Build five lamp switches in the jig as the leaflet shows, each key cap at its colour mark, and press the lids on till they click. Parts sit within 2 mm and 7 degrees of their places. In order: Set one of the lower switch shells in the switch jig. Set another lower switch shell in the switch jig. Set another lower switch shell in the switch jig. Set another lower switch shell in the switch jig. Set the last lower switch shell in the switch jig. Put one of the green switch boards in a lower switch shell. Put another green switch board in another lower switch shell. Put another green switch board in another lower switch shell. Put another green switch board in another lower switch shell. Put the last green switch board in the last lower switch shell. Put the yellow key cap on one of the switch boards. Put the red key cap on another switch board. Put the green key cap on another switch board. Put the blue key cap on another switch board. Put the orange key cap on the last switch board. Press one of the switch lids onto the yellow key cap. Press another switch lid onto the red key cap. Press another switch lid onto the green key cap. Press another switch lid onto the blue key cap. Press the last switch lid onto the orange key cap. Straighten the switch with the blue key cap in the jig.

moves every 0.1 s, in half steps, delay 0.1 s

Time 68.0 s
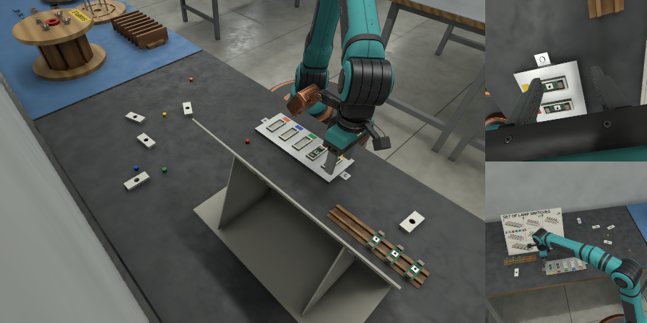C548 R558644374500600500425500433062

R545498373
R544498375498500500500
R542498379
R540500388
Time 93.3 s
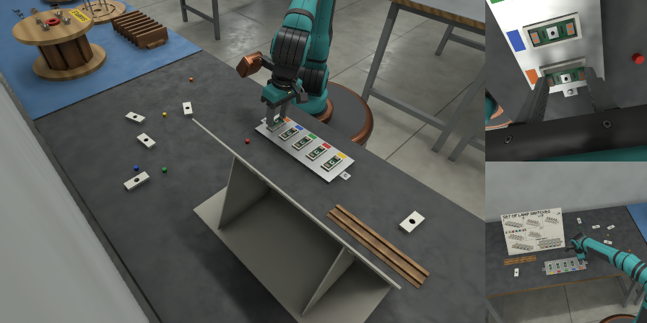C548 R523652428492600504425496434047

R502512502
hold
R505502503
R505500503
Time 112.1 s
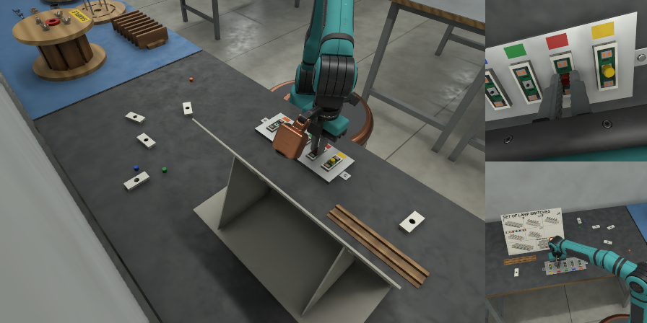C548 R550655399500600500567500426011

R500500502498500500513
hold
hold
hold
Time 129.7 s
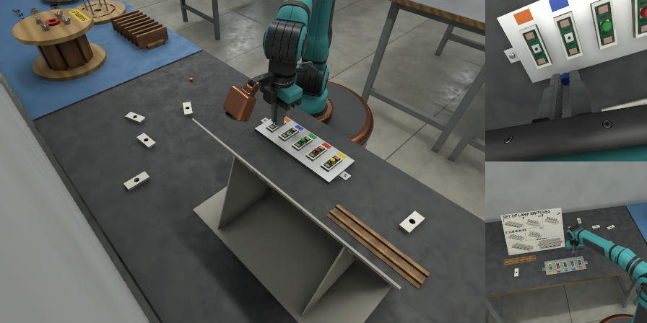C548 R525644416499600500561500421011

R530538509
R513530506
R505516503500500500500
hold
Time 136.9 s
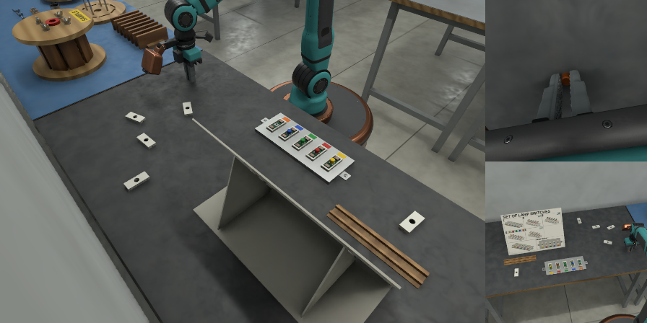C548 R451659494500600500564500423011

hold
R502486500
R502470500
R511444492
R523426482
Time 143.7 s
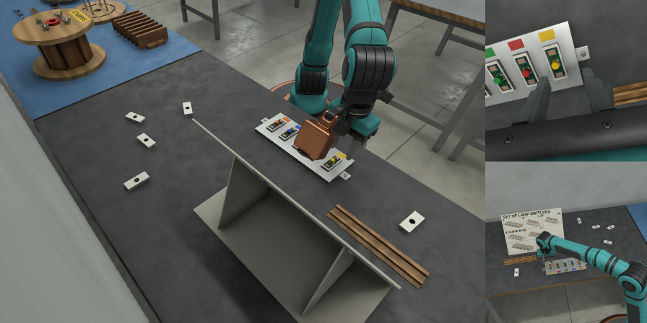C548 R563642383500600501563501422042

R599498392
R597498390498504498500
R597500390
R594508395500504500500
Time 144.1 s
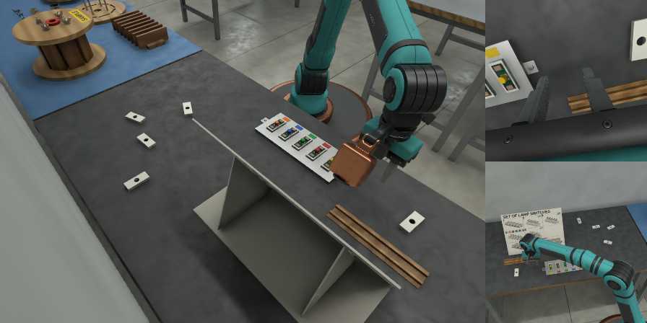C548 R578642365500600500562500421042

R585516404
R570528423
R550536447
R531538468
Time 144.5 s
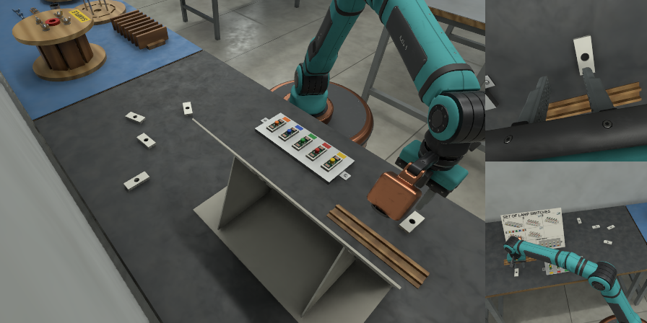C548 R592645349499600501560501420042

R514532485
R505520495
R502510502
hold
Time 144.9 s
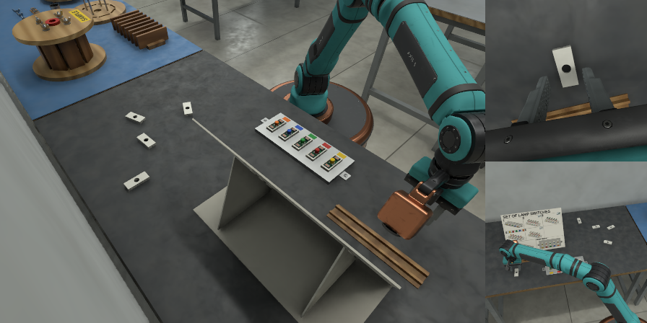C548 R596651344500600500560501420042

hold
hold
hold
R500504502
R500514502
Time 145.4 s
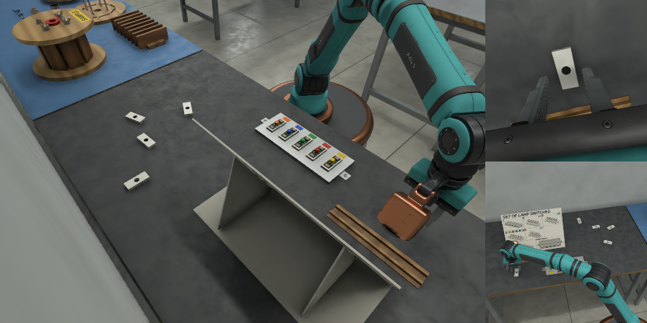C548 R596651345500600500560500420042

R500526502
R500530502
R500530502
R500524502
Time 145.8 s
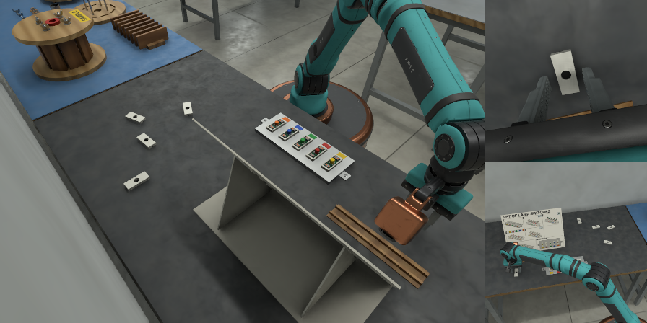C548 R596656344500600500560500420042

R500518502
R500510502
hold
hold
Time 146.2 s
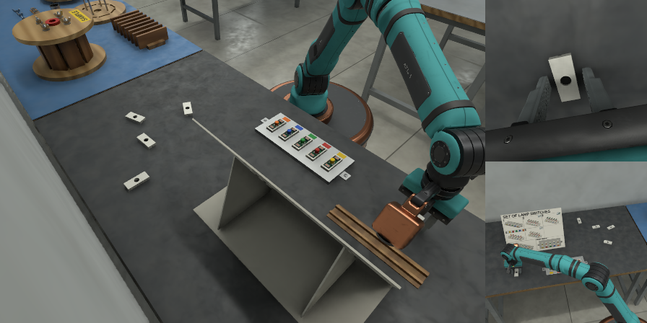C548 R596659344500600500560500420042

R501496504500500500464
hold
hold
R500498502
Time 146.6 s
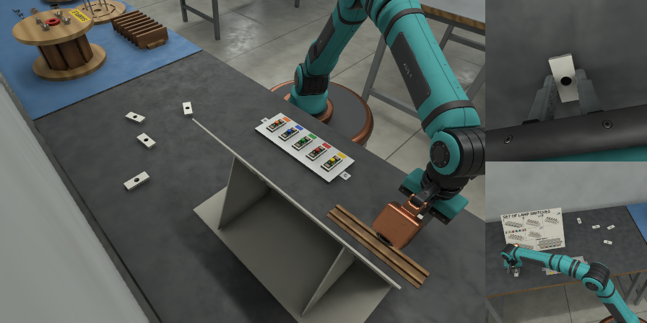C548 R596659345500600500560501420025

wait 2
R500484502
R499468504
R494446511
R484430523
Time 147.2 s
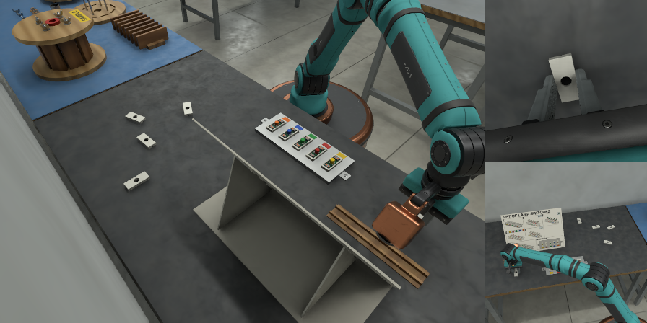C548 R596658344500600500560500420025

R461428547498498500500
R439436573500496500500
R423454594500494500500
R415472606500494500500
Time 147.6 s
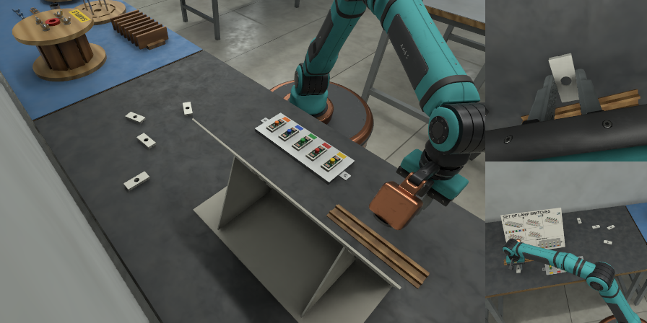C548 R591648350500600500561500421025

R413486608500494500500
R409492611
R409494611500494500500
R411498609
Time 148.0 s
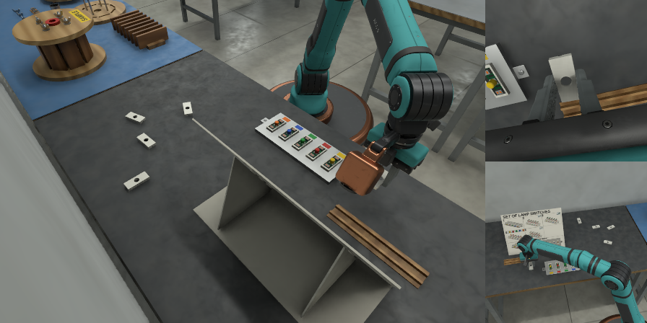C548 R577644367500600500563500423025

R416502604500494502500
R426510592
R445522570500496502500
R463530547
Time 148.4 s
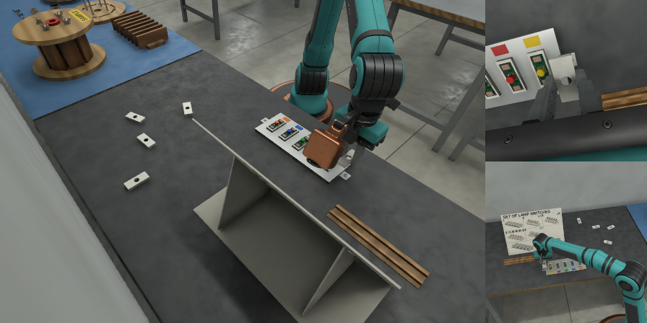C548 R563645383500600500566499425025

R480532526
R492526514
hold
hold
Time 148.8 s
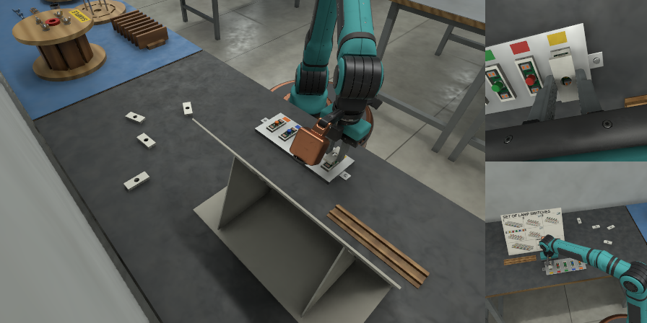C548 R558650389500600500566500425025

hold
hold
R500504502
R500512502
R500516502
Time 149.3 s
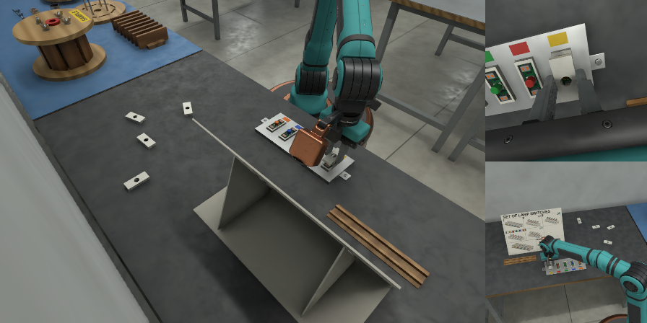C548 R558651389500600500566500425025

R500516502
R500510502
R500510502
R500510502
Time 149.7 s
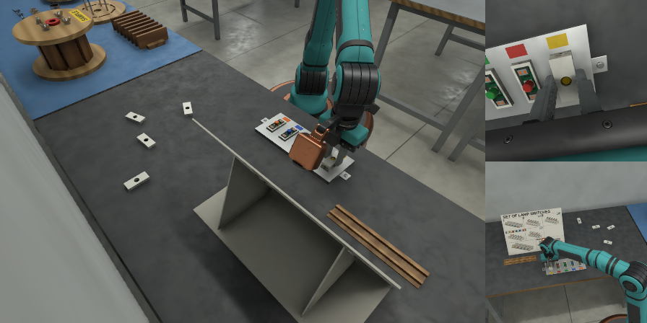C548 R558654389500600500566500425025

R500514502
R500516502
R500520502
hold
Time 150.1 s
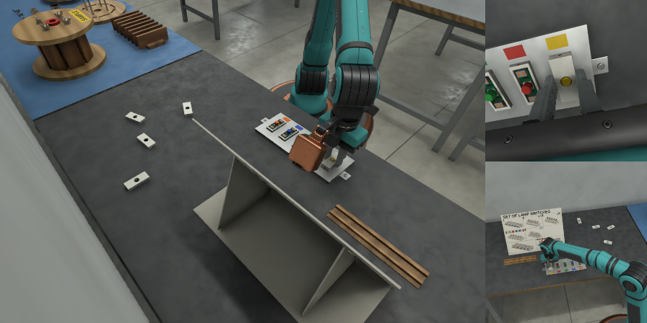C548 R558655389500600499566500425025

R500516502
R500508502
R500500502
R500498502
hold
hold
R501496504
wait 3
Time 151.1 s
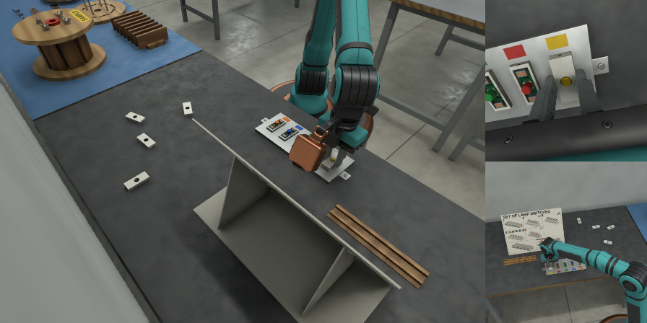C548 R558655389500600500566500425025

R500496502500500500512
hold
hold
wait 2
R500488502
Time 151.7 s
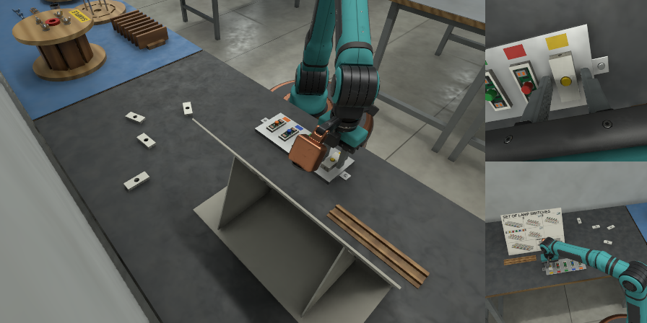C548 R558655389500600500566500425037

R500474502
R491452508500496500500
R476434516500492500504
R447432535500484500500
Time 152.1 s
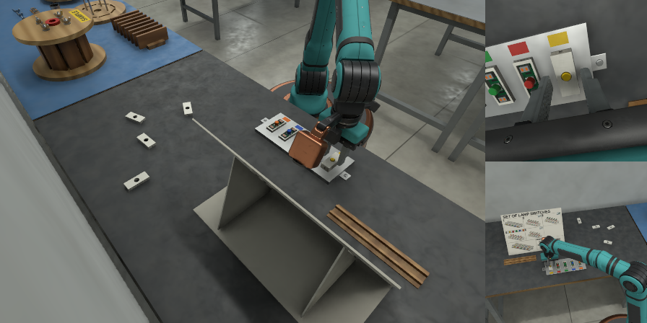C548 R558651389500600500567500426037

R418440555500476500500
R392460569500468500500
R379476577500464500500
R376490580500462500500
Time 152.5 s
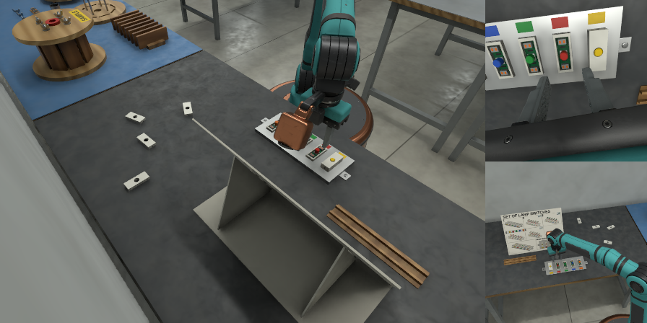C548 R545642398500600500576500435041

R376494580500462502500
R376496580500464502500
R374498580500464502500
R374498580500464502500
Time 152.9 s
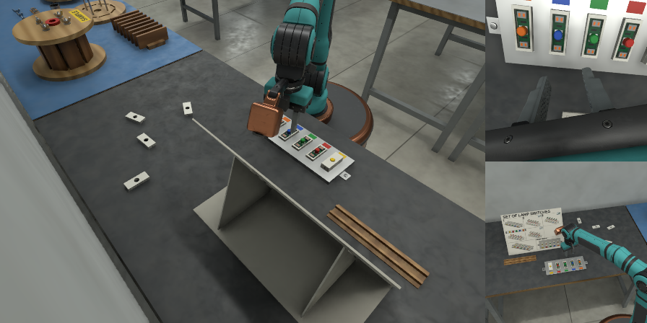C548 R524642410500600500588500453041

R374498580500462500500
R373498578500462502500
R373496578500462502500
R371496577500462502500
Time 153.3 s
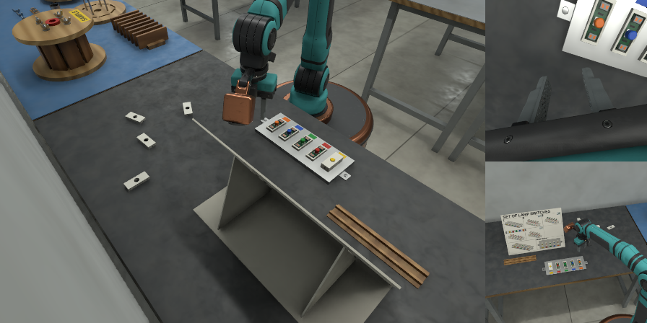C548 R504642422501600500596499473041

R371496577500464502500
R371498577500464500500
R371498577500464502500
R371500577500462502500
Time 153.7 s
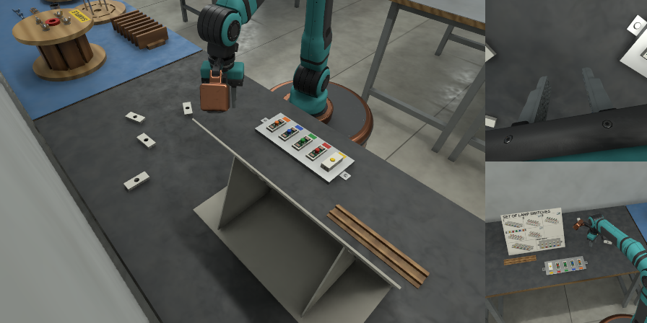C548 R483642434501600500600499493041

R373502574500462502500
R382512571500466502500
R393522563500470502500
R417534549500476502500
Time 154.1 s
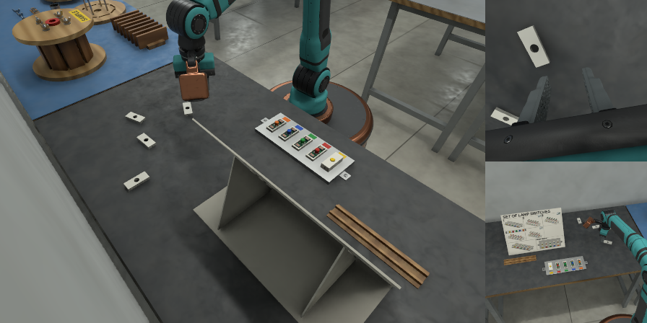C548 R463643446500600499599500514041

R443540534502484502500
R469540520502490500500
R488532510
R497518505
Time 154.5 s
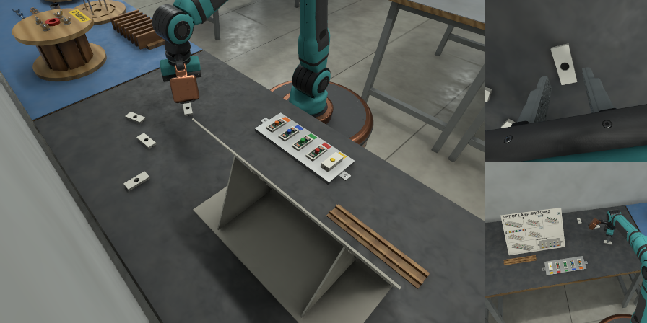C548 R453649451500600500597500523041

hold
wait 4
R502498500
hold
hold
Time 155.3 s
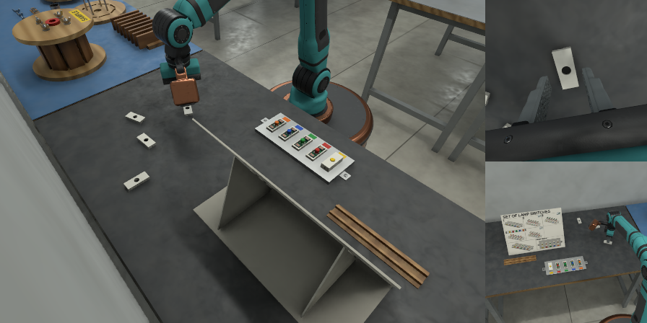C548 R453651452500600500597500523041

hold
R502506502
R502516502
R502526502
R500532500
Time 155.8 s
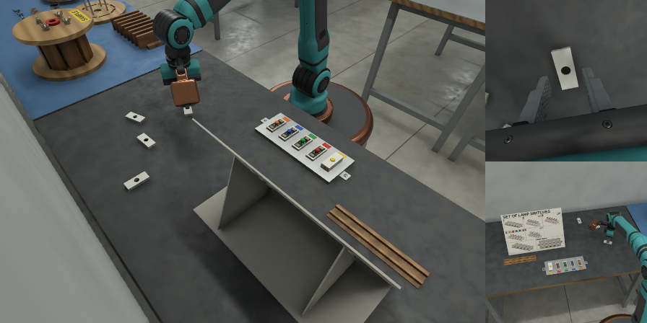C548 R453652452500600500597500523041

R500530500
R500526502
R502518502
R502510502
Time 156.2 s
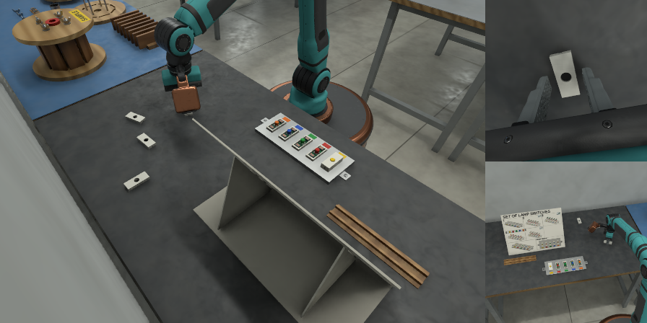C548 R453657451500600500597500523041

R502504502
R500500502
R500498502500500500465
hold
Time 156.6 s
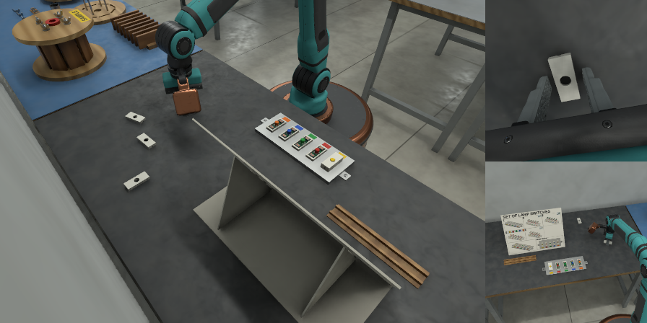C548 R453659451500600500597500523041

hold
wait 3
R500484502
R502470502
R511444496498504500500
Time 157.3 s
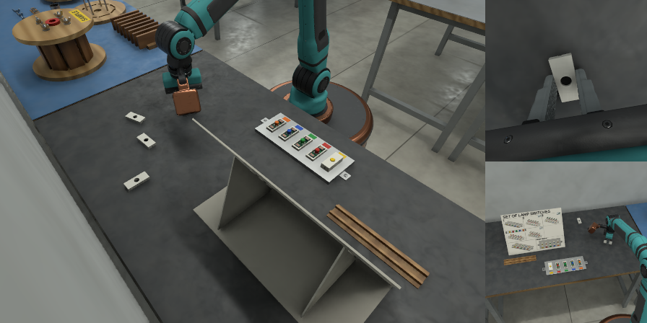C548 R453659451500600500597500523025

R526428487498508500500
R556420470500518500500
R586426455500526500500
R612446442500534500500
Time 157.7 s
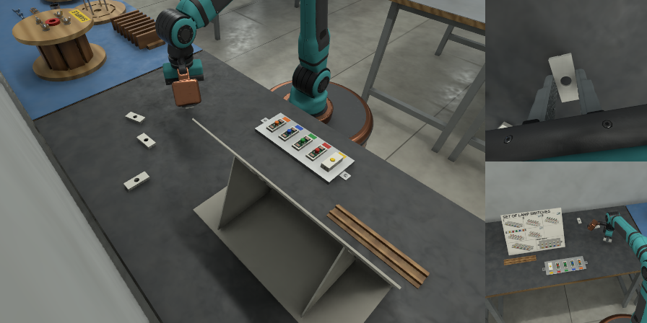C548 R456649450500600500598500520025

R625466434500538500500
R630484431500542500500
R632492429500542500500
R632498429498542498500
